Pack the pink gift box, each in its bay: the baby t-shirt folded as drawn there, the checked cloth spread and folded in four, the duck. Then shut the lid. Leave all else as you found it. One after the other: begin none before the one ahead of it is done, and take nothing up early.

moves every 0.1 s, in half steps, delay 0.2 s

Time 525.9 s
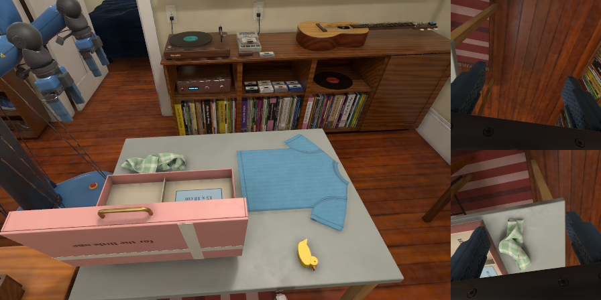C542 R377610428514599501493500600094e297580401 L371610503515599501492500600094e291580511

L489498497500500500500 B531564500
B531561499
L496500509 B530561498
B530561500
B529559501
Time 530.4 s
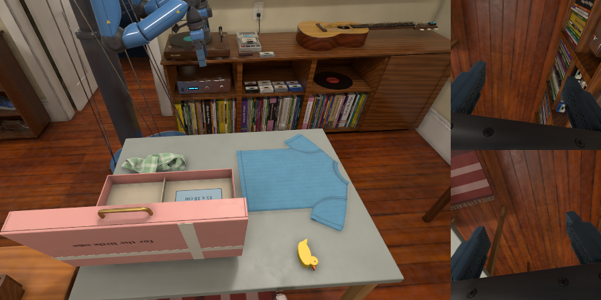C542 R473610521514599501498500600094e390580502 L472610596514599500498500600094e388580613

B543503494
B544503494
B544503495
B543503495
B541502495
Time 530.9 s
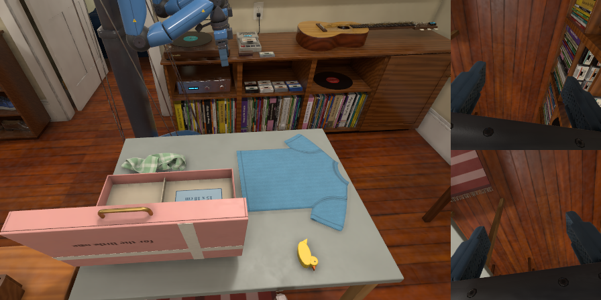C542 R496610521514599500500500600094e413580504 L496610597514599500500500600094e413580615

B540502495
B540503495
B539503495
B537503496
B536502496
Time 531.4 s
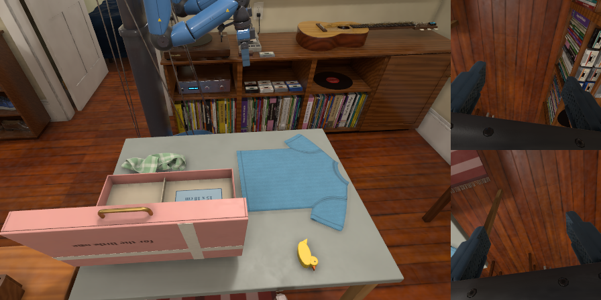C542 R518610521514599500502500600094e435580505 L520610596514599500502500600094e437580616

B535502496
B533502496
B530502496
B528502496
B526502497
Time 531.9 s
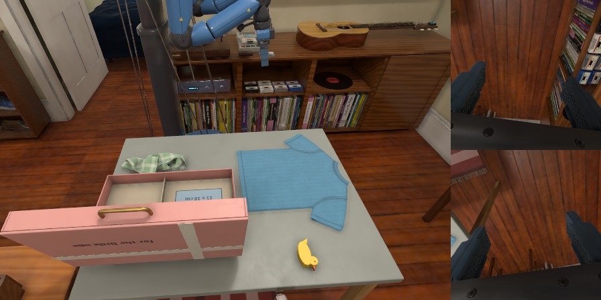C542 R537610520514599500504500600094e454580506 L540610595514599500503500600094e458580616

B523502497
B520502497
B518501498
B516501498
B513501498
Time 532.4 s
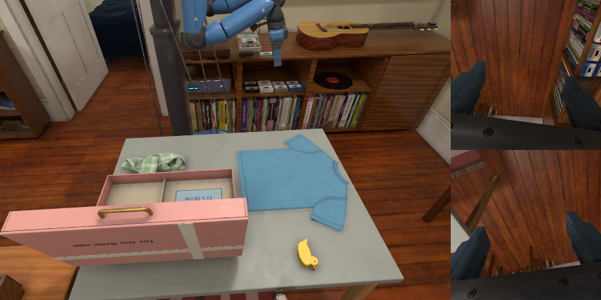C542 R550610520514599500505500600094e467580506 L553610595514599499505500600094e472580617

B510501499
B508500500
B505500500
B502500499
B501501496
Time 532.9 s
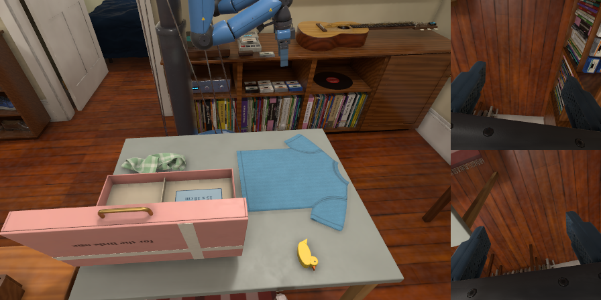C542 R556610519514599499505500600094e473580506 L559610594514599499505500600094e479580617

B503502490
B506503482
B508504475
B511505468
B513505462
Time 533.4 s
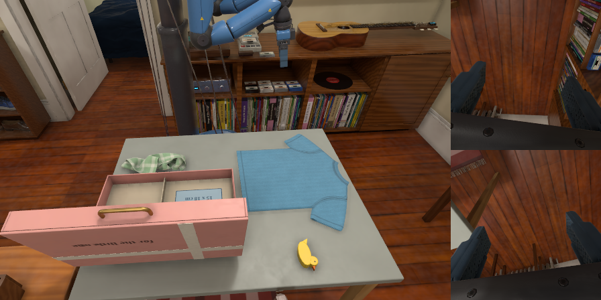C542 R555610516514599499509500600094e473580507 L562610591514599499509500600094e482580617

B515506456
B517507450
B519508443
B520508438
B522509434
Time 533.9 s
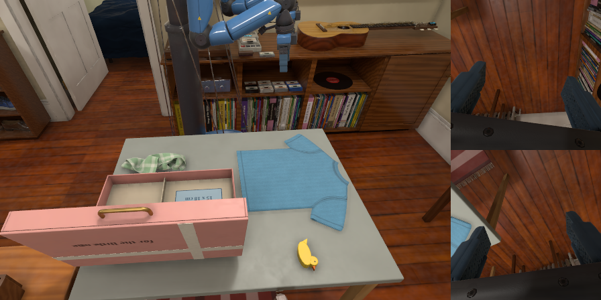C542 R555610504513599497526500597094e472580508 L574610577514599496525500597094e498580616

B523509430
B525510426
B525510423
B526510421
B527510419
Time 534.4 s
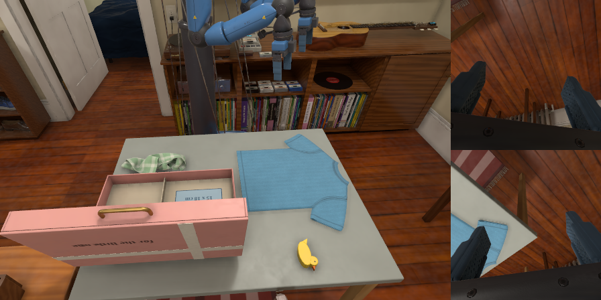C542 R549610485512599493550500586094e471580511 L587610551512599493550500587094e523580608

B528511418
B528511417
B528511417
B527511418
B526510420
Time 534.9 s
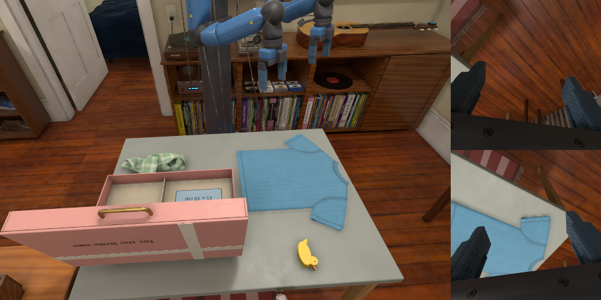C542 R537610466509599490575500567094e470580515 L593610516509599490574500567094e550580591

B526510421
B526510424
B524510428
B523509432
B521508436
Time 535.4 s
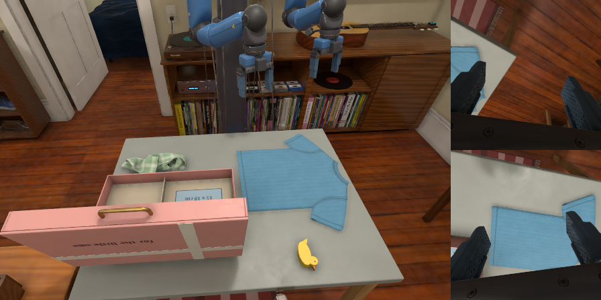C542 R520610452506599488591500541094e471580518 L588610483506599487591500542094e570580567

B520508440
B518508445
B516507452
B513506459
B511505465
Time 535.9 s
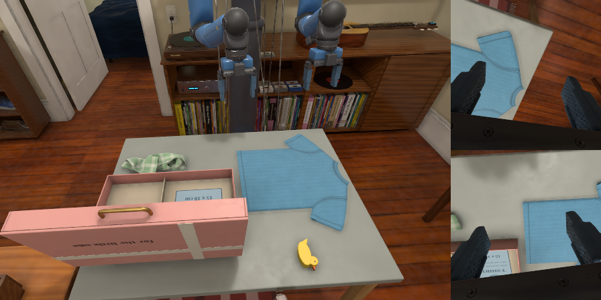C542 R504610444503599487598500519094e472580521 L578610459503599486598500519094e580580544

B509504471
B507503478
B505502485
B503501493
hold
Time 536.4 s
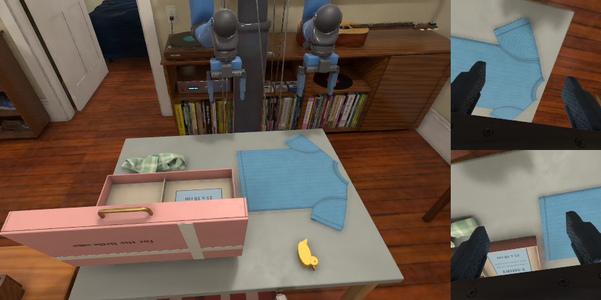C542 R496610443501599486600500508094e472580522 L571610449501599486600500508094e582580531

hold
hold
B503500500
B511500500
B520500500
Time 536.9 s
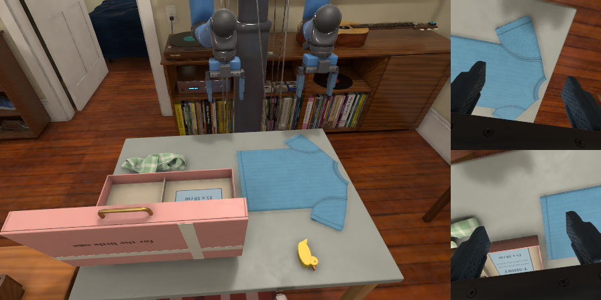C542 R495610442501599486600500507094e472580522 L571610448501599486600500508094e583580530

B526500500
B527500500
B523500500
B514500500
hold
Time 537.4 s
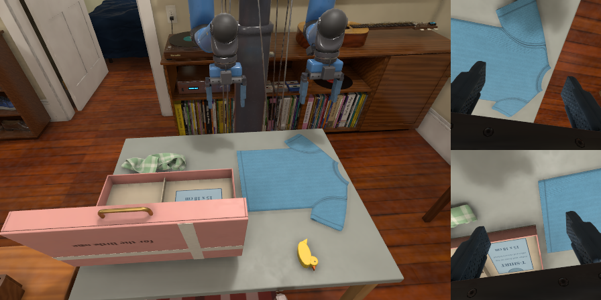C542 R496610430501599486600500507094e473580512 L571610436501599486600500508094e583580520

hold
hold
hold
hold
hold
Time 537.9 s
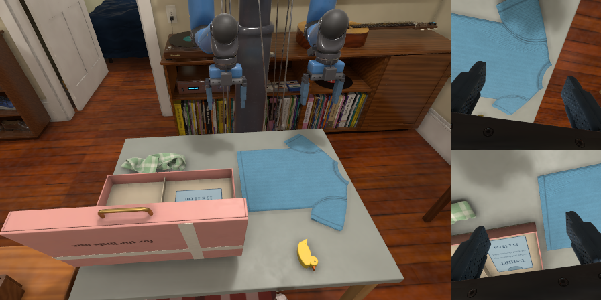C542 R496610430501599486600500507094e473580508 L571610435501599486600500508094e584580516

hold
hold
hold
hold
R500502500 L500502500
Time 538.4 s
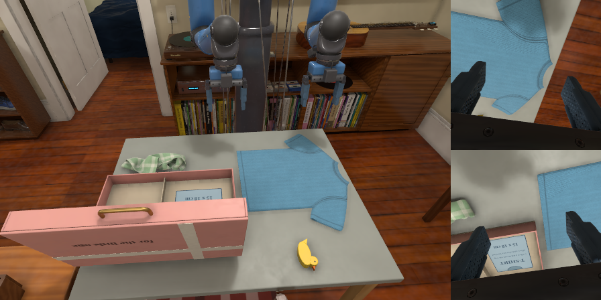C542 R496610428501599486600500507094e473580508 L572610434501599486600500508094e584580516

R499514498e500514500 L499514498e500514500
R499530498e500530500 L499530498e500530500
R500542500e500540500 L500542500e501540502
R500550500e499542502 L500550500e501542504
R501548502e499542502 L501548502e501542502
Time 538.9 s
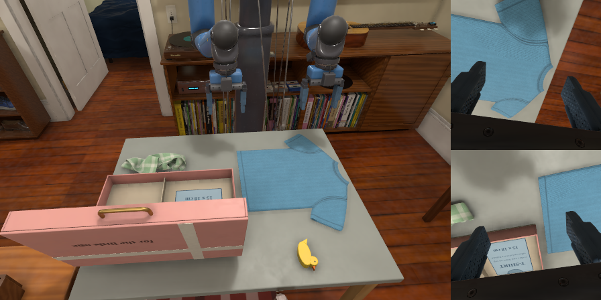C542 R496615428501599486600500507094e473583508 L571615434501599486600500508094e584583516

R501542502e500542500 L501542502e500542500
R500540500e500542500 L500540500e500542500
R499538498e499542498 L499538498e499542498
R499528498e503542495 L499528498e498542494
hold
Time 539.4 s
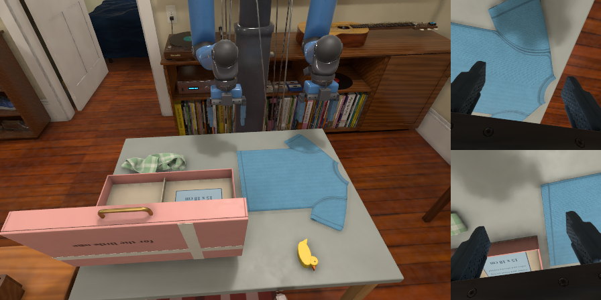C542 R496628429501599486600500507094e473594509 L572628434501599486600500508094e584594517

hold
hold
R501502502 L501502502
hold
R500502500500498500500
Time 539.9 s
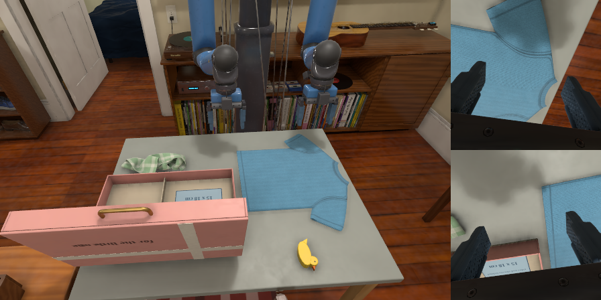C542 R496630428501599486600500507094e474600508 L571630434501599486600500508094e584600516

R504504499500492500500 L499504502500508500500
R506506498501486502494 L499506502502516499494
R508506498501482502500 L499508504502520499500
R508508498502480501491 L497508505501520498491
R510510497502478501500 L497510505501522498500
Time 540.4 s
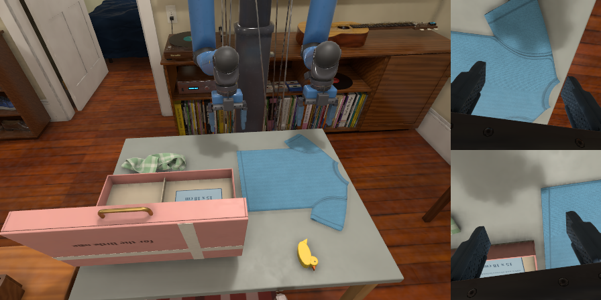C542 R497631428501599487599501515094e474600508 L571631434500599487600500500094e584600517

R510510497502476501496 L497510505502524499496
R510510497501474502500 L497510505502524499500
R510510497501474502497 L497510505501524498497
R510510497502474501500 L497510505501526498500
R509510495502474501495 L498510507501528498495
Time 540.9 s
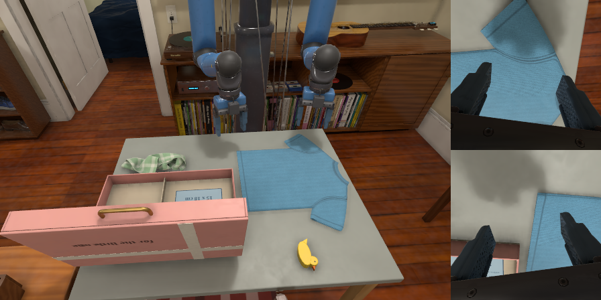C542 R500634427503599489593502537078e474600506 L571634436499599488597498478078e584599518

R511510495501472502500 L498510507502528499500
R512510497501472502496 L495512505504528499496
R512512497502472501500 L495512505503528497500
R512512497502470501496 L498510507501528498496
R512512497501470502500 L498512507502530499500
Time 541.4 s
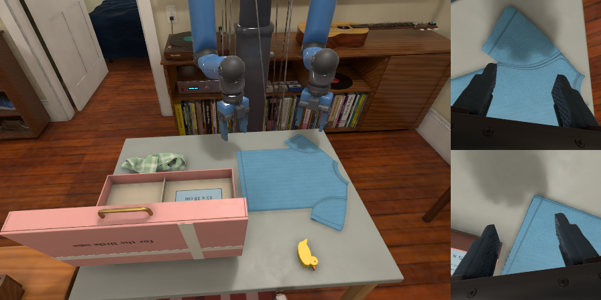C542 R503637426503600491580503560069e475600504 L570637437498600491588498453069e584599519

R512512497501470502496 L497512505502530499496
R511510495502470501500 L497512505501530498500
R511510495503470503496 L498512507501530498496
R510512497501470504500 L498512507503528497500
R510512497501472502496 L498510507503528497496
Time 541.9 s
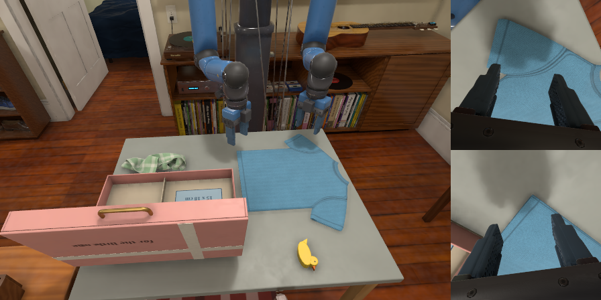C542 R506640425504600494560502580057e476600502 L569640439498600493571497430057e584599520

R512510497502472501500 L495510505502530499500
R512510497502472501496 L496512507502528499496
R510512497502472501500 L498512507501528498500
R509512495502472501496 L497510505501528498496
R509510495501474502500 L497510505502526499500
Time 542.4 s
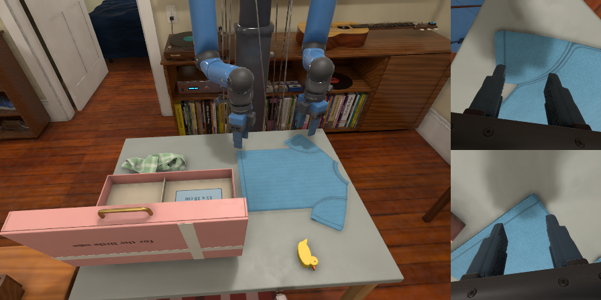C542 R509643424503600497536502593049e477600499 L568643441498600496549498413049e585599520

R509508495501474502497 L497510505502524499497
R510508497501476502500 L499510504501524498500
R510510497501476502497 L499508504501524498497
R508510498502478501500 L497508505502522499500
R508508498502478501497 L497508505502522499497
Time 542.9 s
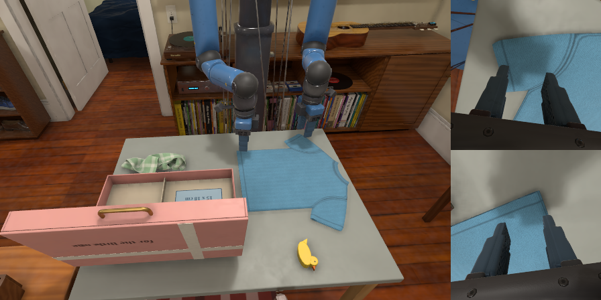C542 R511646423501600498511501599039e478599496 L568646442499600498526499404039e585599520

R508506498501480502500 L499508504501520498500
R505506496501484502500 L499508504501516498500
R504504499500490500500 L499504504502510499500
hold
hold
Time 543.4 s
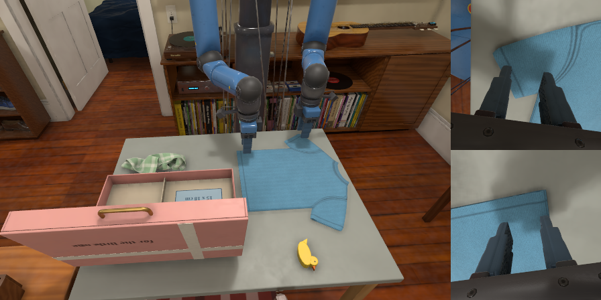C542 R513648422500600500493500600036e479599494 L567649443500600500509500400036e585599520

hold
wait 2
R502498499 L501498498
R503498497 L503498497
L501498498
hold
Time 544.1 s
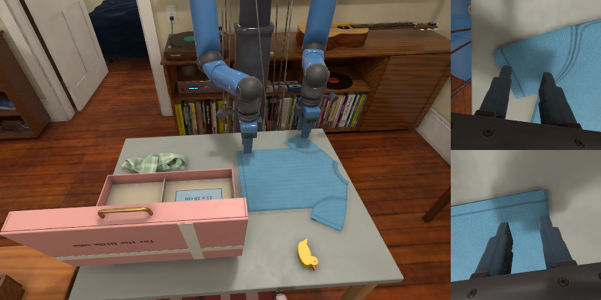C542 R514648422500600500493500600036e479599494 L567648443500600500508500400036e585599520

hold
hold
R499506502 L499506504
R497514505 L498514507
R496518507 L498520509
R494520508 L497522511
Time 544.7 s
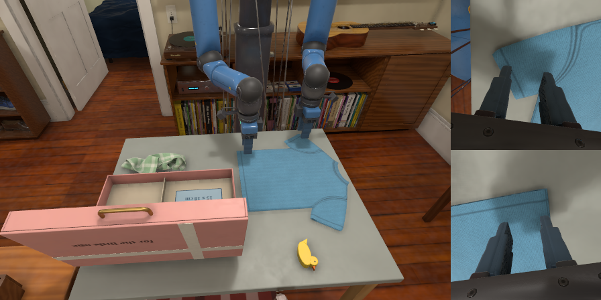C542 R514649422500600500493500600036e479599494 L567649443500600500508500400036e585599520

R494520508 L497522511498500501500
R493520506 L496520509
R493520506 L496518509
R495516505 L498516507500502500500
R497508503502500501500 L499510504
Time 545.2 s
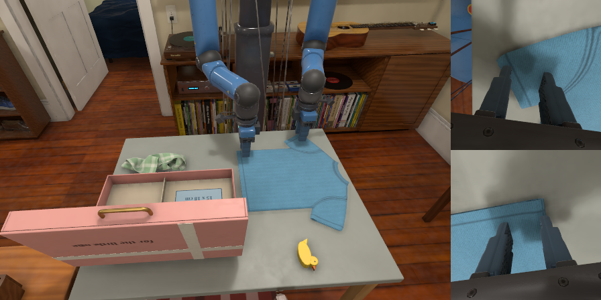C542 R512655424500600500493500600036e478599496 L566655446500600500508500400036e586599523

hold
R500500500500500500500
hold
hold
R500502500 L500502500
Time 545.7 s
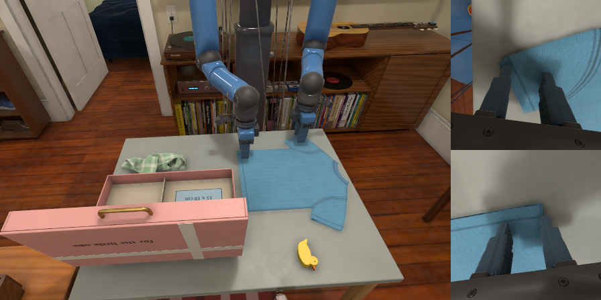C542 R512657425500600500493500600036e478600497 L566657447500600500507500400036e586599524

R500504500 L500504500
R500504500 L500504500
R500504500 L500504500
R500506500 L500504500
R500506500 L500504500
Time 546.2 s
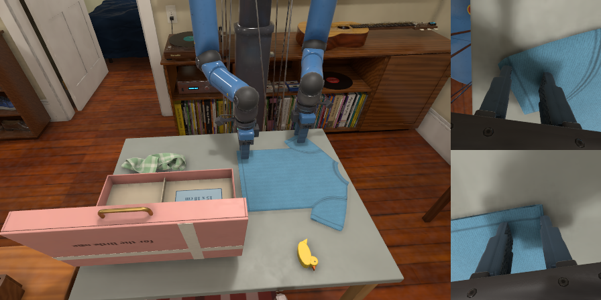C542 R512657425500600500493500600036e478600497 L566658447500600500507500400036e586599524

R500504500 L500504500
R500504500 L500504500
R500504500 L500504500
R500504500 L500506500
R500506500
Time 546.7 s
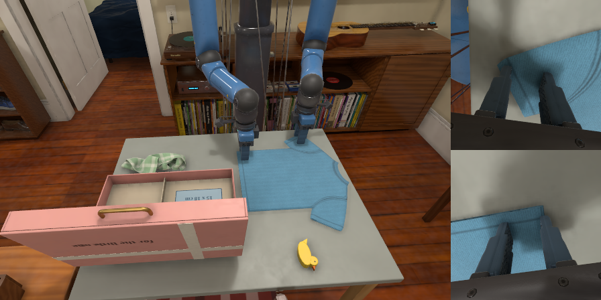C542 R512659425500600500493500600036e478600497 L566659447500600500507500400036e586599524

L500504500
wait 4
L500506500
hold
L500504500
hold
hold
hold
R500504500502500499496 L500504500500500500496
R501506498 L499504498
R501506496500500500490 L501504496500500500490
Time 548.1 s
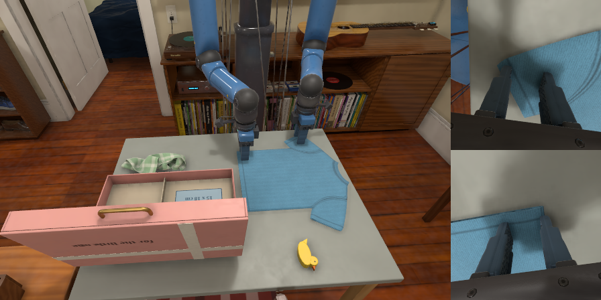C542 R512659425500600500493500600036e478600497 L566659447500600500507500400036e586599524

R501504496 L500504494
R499506496502500499490 L500504494500500500490
R499506496 L501506496500500500497
R499506496501500502496 L501504496500500500492
R500506494 L500504494
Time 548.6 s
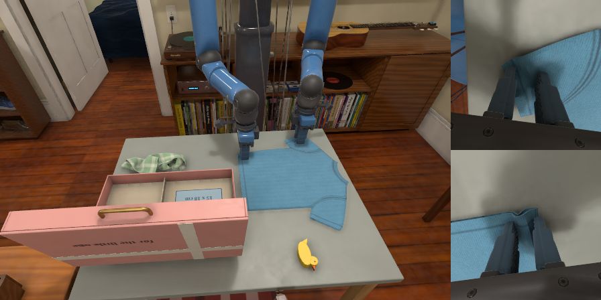C542 R512659424500600500493500600022e478599496 L566659446500600500507500400026e586599523

R500504494502500499496 L500506494500498500496
R500506494 L502504493
R501506496500500500496 L503504495500500500495
R499506496 L500504494
R499506496501500502497 L500504494500500500497
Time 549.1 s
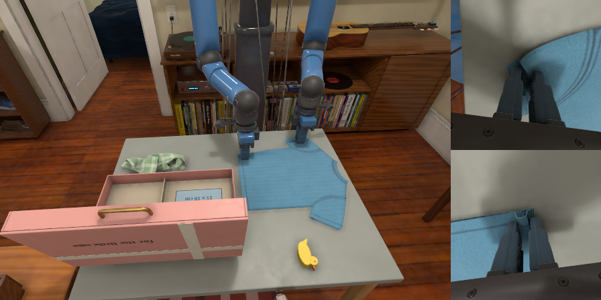C542 R512659422500600500493500600010e479599495 L566659445500600500508500400009e586599522

R500506494 L500506494
R500506494 L501504496
R500506494 L500504494
hold
R499504496
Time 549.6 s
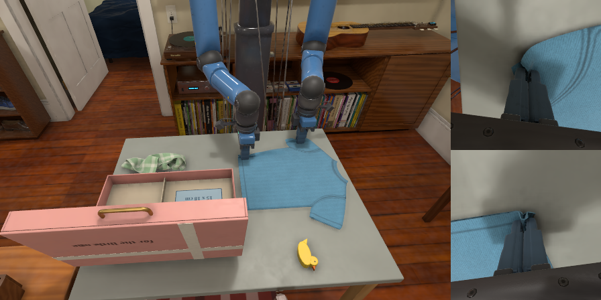C542 R512659422500600500493500600005e479599494 L566659444500600500507500400004e585599521

hold
R499506498
hold
L502506499
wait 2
R499502498 L501496498
R499498498502498499500 L501488498501500498500
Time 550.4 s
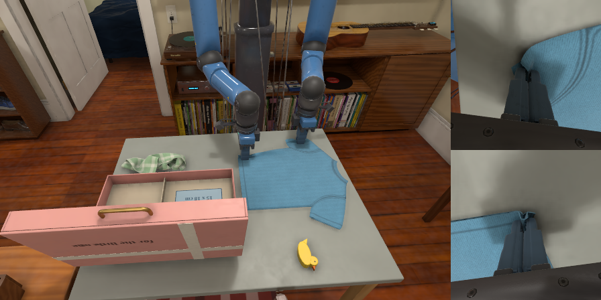C542 R512659421500600500493500600005e479599494 L566659443499600500507500400004e585599521

R499496498 L501482496
R499494498499500498500 L499480496
R500492500 L500478494
R500492500 L500476492
R499494498 L501476487
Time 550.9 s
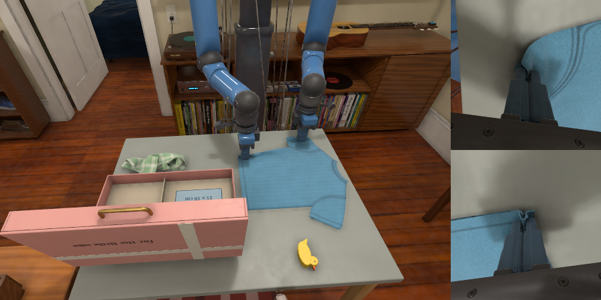C542 R512658421501600500492500600005e479599494 L567655442501600500507500400004e585599520

R501494496 L502478485
R501494496 L501480481
R501492496 L500478479
R500492494 L501478475
R500492494 L503480472
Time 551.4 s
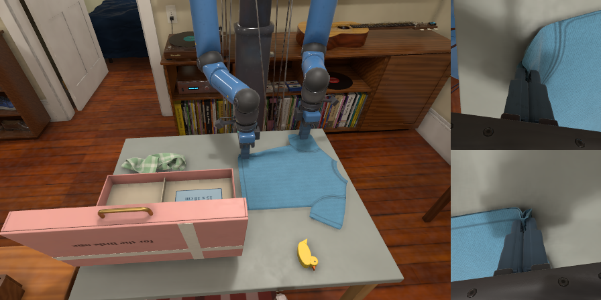C542 R512656420501600500492500600005e479599493 L567649438500600500507500400004e584600516

R500494494502500501500 L504482470
R500496494 L503484468502500499500
R500496494506500500500 L502488464506500500500
R500496492513500501500 L502490462511500501500
R499496490513500503500 L503492460511500501500
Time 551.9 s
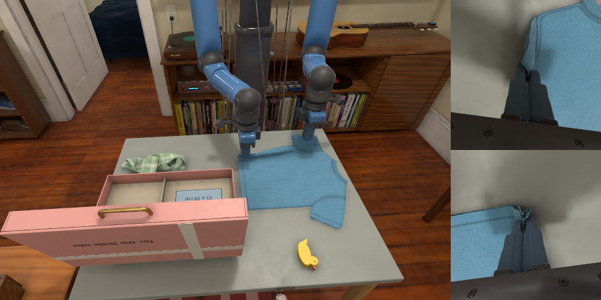C542 R512655418500600502492498600005e480599491 L567644430501600501507501400004e582600507

R500498492513500503500 L503494460511500501500
R502498493513500501500 L503496460511500501500
R502498493513500501495 L503500460511500501500
R500500494513500501500 L502504462511500501500
R500500492513500501500 L502506462510500499500
